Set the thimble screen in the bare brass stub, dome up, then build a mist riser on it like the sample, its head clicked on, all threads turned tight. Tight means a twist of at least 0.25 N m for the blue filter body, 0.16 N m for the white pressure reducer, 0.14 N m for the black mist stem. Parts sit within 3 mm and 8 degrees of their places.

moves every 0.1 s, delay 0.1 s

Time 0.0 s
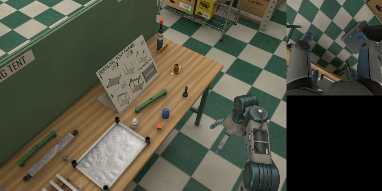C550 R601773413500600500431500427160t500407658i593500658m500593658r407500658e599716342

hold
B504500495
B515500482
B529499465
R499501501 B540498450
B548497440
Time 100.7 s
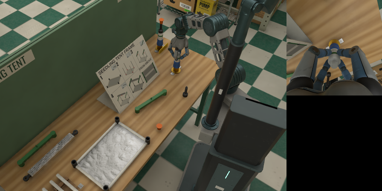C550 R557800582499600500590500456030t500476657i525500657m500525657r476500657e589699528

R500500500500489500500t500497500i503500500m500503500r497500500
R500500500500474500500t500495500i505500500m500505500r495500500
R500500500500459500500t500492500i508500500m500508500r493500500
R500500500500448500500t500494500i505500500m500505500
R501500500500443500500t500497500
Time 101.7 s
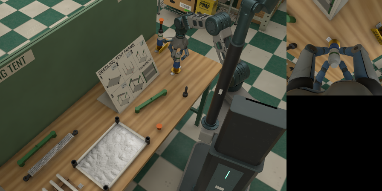C550 R557799582501600500539500592047t500467658i532500657m500533657r467500658e592699530

R500500500500443500500
R500500499500442500500
R500500500500442500500
R500500500499442500500
R500500500499442500500
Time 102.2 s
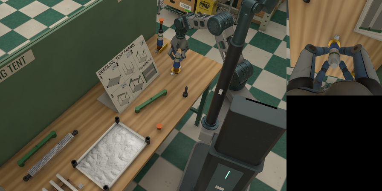C550 R557800582501600500438500578047t500467658i532500657m500533657r467500658e595700532

R500500500500442500500
R501499500500443500500
R501500500500443500500
R500500500500442500500
R500500499500444500500t500505500i496500501m500496501r505500500
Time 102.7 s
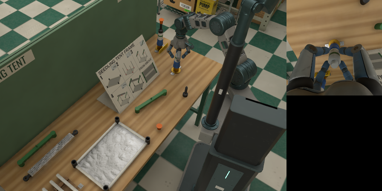C550 R557800582500600500402500482047t500467658i532500657m500533657r467500658e598701533

R500500499500452500500
R501500500500463500500t500505500i496500500m500496500r505500500
R500499501500479500500t500505500i494500500m500494500r505500500
Rt500505500i494500500m500494500r505500500
R500500500t500505500i495500500m500495500r505500500
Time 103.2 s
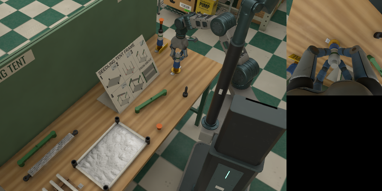C550 R557799582500600500426500432033t500474658i526500658m500526658r474500658e599702533

Rt500501499i498500499m500498499r502500499
R500501500500500500500t500506497i491500496m500491496r509500496
Rt500511495i484500492m500483492r516500492
R500500500500501500500t500514494i479500490m500479490r520500490
R500500500500512500500i480500490
R500500500500525500500
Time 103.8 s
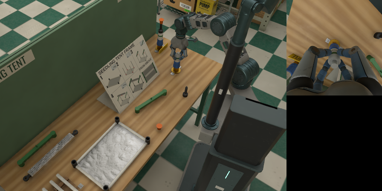C550 R557800582500600500425500434030t500476657i524500657m500525657r476500657e599702533

R500500500500541500500
R500500500500552500500i481500491
R500500500500557500500
R500500500500558500500
R500500500500558500500
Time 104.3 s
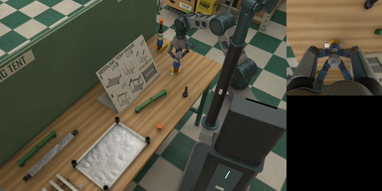C550 R557800582500600500401500514030t500476657i524500657m500525657r476500657e597701532

R500500500500558500500
R500500500500558500500
R500500500500558500500
R500500500500558500500
R500500500500558500500
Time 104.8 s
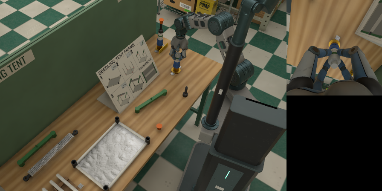C550 R557800582500600500466500594030t500476657i524500657m500525657r476500657e594700531

R500500500500558500500
R500500500500558500500
R500500500500558500500
R500500500500557500500
R500500500500557500500
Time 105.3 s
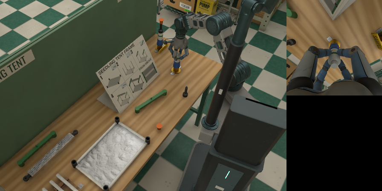C550 R557800582500600500567500574030t500476657i524500657m500525657r476500657e592699530

R500500500500558500500
R500500500500558500500e492500495
R500500500500556500500
R500500500500548500500
R500500500500538500500t500509496i485500494m500485493r514500494
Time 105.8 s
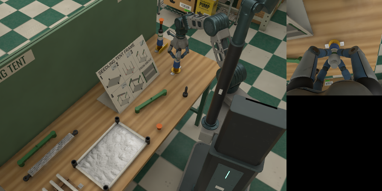C550 R557800582500600500598500479030t500476657i524500657m500525657r476500657e589699528

R500500500500522500500t500503499i495500498m500495498r505500498
R500499500500506500500t500499500i501500500m500501500r499500500
R500500500500489500500t500497500i503500500m500503500r497500500
R500500500500474500500t500495500i505500500m500505500r495500500
R501500500500459500500t500492500i508500500m500507500r492500500
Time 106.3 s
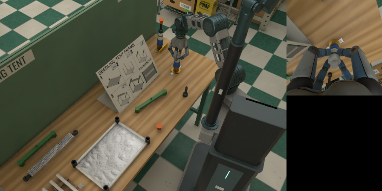C550 R557800582500600500594500465035t500474657i527500658m500527658r473500657e589699528

R501500500500448500500t500494500i506500500r494500500
R501500500500443500500t500497500i503500500m500503500r497500500
R500500499500442500500
R500500499500442500500
R500499500500442500500
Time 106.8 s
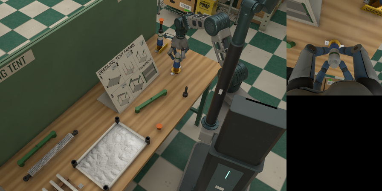C550 R557800582500600500581500558047t500467657i533500658m500533658r467500657e591699530

R500499500500443500500
R500500500500443500500
R500500500500442500500
R500500500500442500500
R500500500500442500500
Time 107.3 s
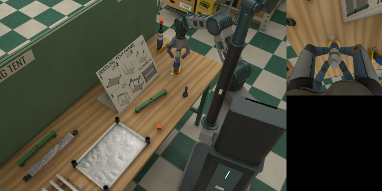C550 R557800582500600500498500600047t500467657i533500658m500533658r467500657e593700531

R500500500500442500500
R501500500500442500500
R501500500500443500500
R500500500500443500500
R500499500500442500500
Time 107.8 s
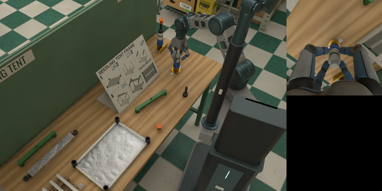C550 R557800582500600501411500545047t500467657i533500658m500533658r467500657e596700532

R500499500500442500500
R500500500500444500500t500505500i495500500m500494500r505500500
R500500500500452500500
R500500500500463500500t500505500i495500500r505500500
R500500500500479500500t500505500i495500500m500494500r505500500
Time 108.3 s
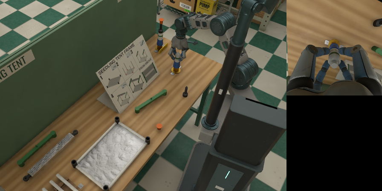C550 R557800582500600500419500442038t500471657i529500658m500528658r471500657e599702533

R500500500t500505500i495500500m500494500r505500500
Rt500505500i495500500m500494500r505500500
Rt500501499i498500499m500497498r501500499
Rt500506497i491500496m500490495r509500496
R500500500500499500500t500511494i484500492m500483491r516500492
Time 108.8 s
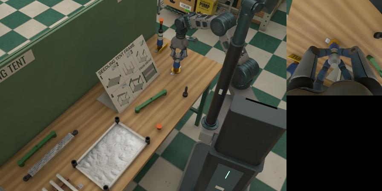C550 R557800582500600500426500433032t500475657i525500658m500525658r474500657e599702533

R500500500500501500500t500513494i480500491m500479490r520500491
R500500500501512500500i481500491r519500491
R500499500501526500500
R500499500500542500500
R500500500500554500500
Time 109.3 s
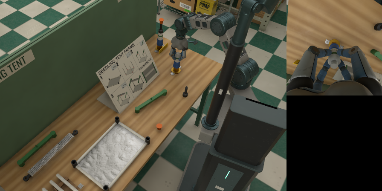C550 R557800582500600500407500463030t500476657i524500657m500524657r476500657e598702533

R500500500500558500500
R500500500500559500500
R500500500500560500500
R500500500500560500500
R500499500500559500500
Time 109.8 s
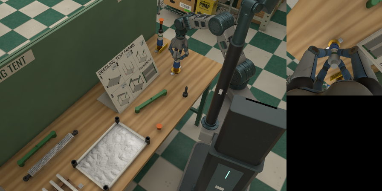C550 R557800582500600501425500566030t500476657i524500657m500524657r476500657e596701532

R500499500500559500500
R500500500500559500500
R500500500500559500500
R500500500500560500500
R500500500500560500500
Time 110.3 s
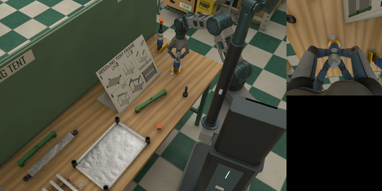C550 R557800582501600500525500597030t500476657i524500657m500524657r476500657e593700531

R500500500500559500500
R500500500500559500500
R500500500500559500500
R500500500500559500500
R500499500500560500500
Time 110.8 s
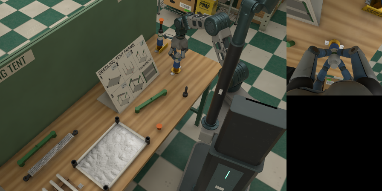C550 R557800582500600499598500521030t500476657i524500657m500524657r476500657e590700529

R500499500500557500500
R500500500501544500500
R500500500501529500500
R500500500500515500500
hold
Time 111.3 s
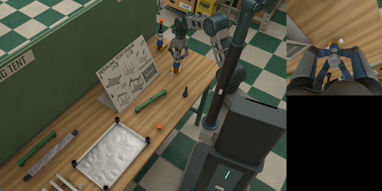C550 R557800582500600500589500455030t500476657i524500657m500524657r475500657e589700528

hold
R500499500500500500500t500509497i486500494m500484493r514500494
R500498500500497500500t500503499i495500498m500495498r505500498
R500492500500487500500t500499500i501500500m500501500r499500500
R500483499500475500500t500497500i503500500m500503500r497500500
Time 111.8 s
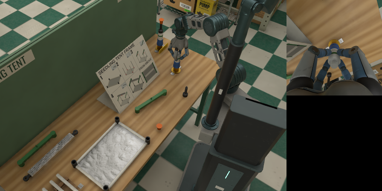C550 R557800582500600499592500460031t500475657i525500657m500525658r475500657e589700528

R500469499500460500500t500495500i505500500m500505500r495500500e506490491
R501463497500448500500t500490500i510500500m500510499r491500500e508488489
R503471487500442500500t500492500m500508499
R506484474499441500500i505500500m500505500r495500500
R508497457499441500500
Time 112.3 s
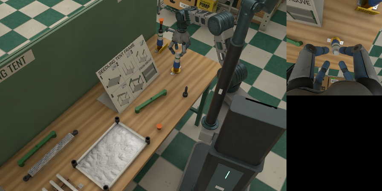C550 R557786578500600500590500544051t500465657i535500658m500535657r466500658e593694523

R510507444500441500500
R512514437500441500500
R512517436499440499500
R512520438499440499500
R511522440499441499500
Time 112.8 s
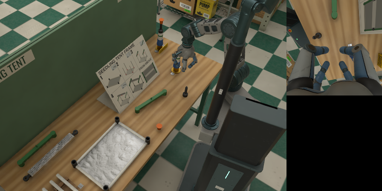C550 R564793544500600501489499599052t500464657i535500658m500536658r465500657e605684504

R510523449499441500500
R508523461499443500500
R505519477499452500500
R502514489499464499500
R500507497499481500500
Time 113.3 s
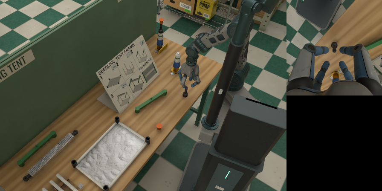C550 R567803526500600501413500550052t500464657i535500658m500536658r465500657e607684502

R500502500500494500500
R500500500
hold
R500501500
R500505500
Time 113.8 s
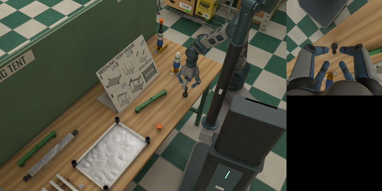C550 R567804526500600501411500545052t500464657i535500658m500536658r465500657e607684502

R500512500e494504509
R500523500e487509516
R501532500e480513519
R500535499e475516518
R500532500e475516515
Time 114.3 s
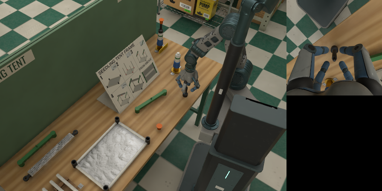C550 R567818526501600501411500545052t500464657i535500658m500536658r465500657e598689510

R501527500
R500521500t500504501i495500500m500494500r505500500
R500514500
R500508500t500504500i495500500m500494500r505500500
Rt500506500i495500500m500494500r505500500
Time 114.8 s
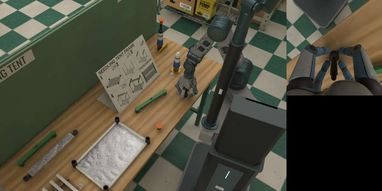C550 R567828526500600501411500545043t500468658i531500658m500530658r469500657e589695514

Rt500506500i495500500m500494500r505500500
Rt500505500i495500500m500494500r505500500
Rt500506500i495500500m500494500r505500500
Rt500506500i495500500m500494500r505500500
Rt500503500i495500500m500497500r505500500
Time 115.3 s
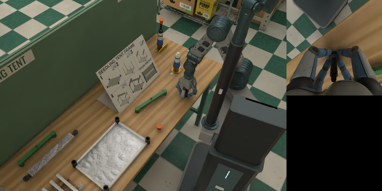C550 R567828526500600501411500545028t500476658i524500658m500523658r476500658e589695514

Ri499500500m500497499r501500500
Rt500507496i491500496m500489495r509500496
Rt500512494i484500492m500482491r516500492
Rt500515492i480500489m500478488r520500489
R500499500t500514494i481500490
R500492500
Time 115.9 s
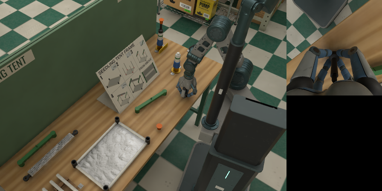C550 R567828526500600501411500545025t500477657i522500657m500522658r477500657e589695514

R500482500500497500500m500479489r519500491
R501467501500486500500
R500454505500472500500
R498446515499458500500
R495444527499448499500
